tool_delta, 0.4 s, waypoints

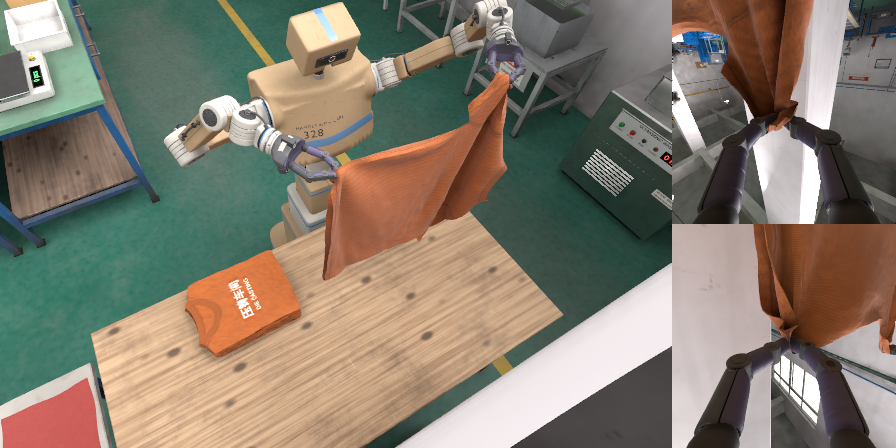R -2 698 599, 87 17 -46, 46 -1 89, 0, tips 0 0 144, 0 10 149. L 417 598 818, -13 0 -99, 99 0 -13, 0, tips 0 4 147, 0 -11 147. Base. Camera 2178, 1 83 55, 100 -1 0

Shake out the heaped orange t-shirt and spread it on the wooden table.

R500500500t500529479i500449458 L500500500t500464473i500548462 B500500500
